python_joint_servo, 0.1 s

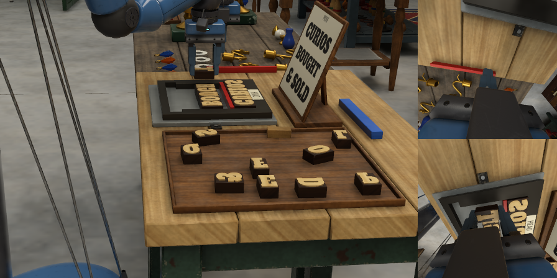R joints -41 19 84 0 -103 -42, 436 93 67, 0 0 -100, 99 -12 0, 49. L joints 5 15 93 0 -108 -102, 520 250 82, 0 0 -100, -99 13 0, 0. Torso joints 739. Base. Camera 39 -1546 536, 23 90 -36, 97 -24 2
right.servo_j([-0.713, 0.334, 1.468, 0.004, -1.801, -0.733])
right.gripper.move(0.049)
left.servo_j([0.080, 0.256, 1.629, 0.003, -1.885, -1.778])
left.gripper.move(0.000)
torso.move(0.739)
base.move(0.000, 0.000, 0.000)

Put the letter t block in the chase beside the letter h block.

right.servo_j([-0.712, 0.333, 1.461, 0.003, -1.792, -0.732])
right.gripper.move(0.039)
